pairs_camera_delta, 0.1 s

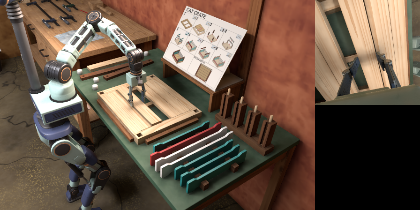R -114 -23 1622, 0 81 58, -84 32 -45, 63. Base. Camera 1001, 0 -81 -58

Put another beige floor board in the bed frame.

position x=-2 y=+4 z=+1 grip=-10 | base forward=+0 left=+0 turn_left=+0.0
